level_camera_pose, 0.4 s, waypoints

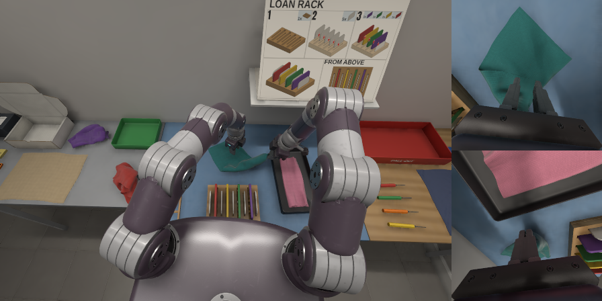R 205 779 468, -25 96 12, -12 9 -99, 2. L 42 808 526, 2 100 6, 54 -6 84, 29. Base. Head 5 57. Camera 1676, 0 84 54, 100 0 0
R551695367475596512488509401002 L511702381502600506554494584029 B500500500 E500500

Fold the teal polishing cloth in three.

R551695367476596512488509401000 L512703381502600505557494582029 E501500
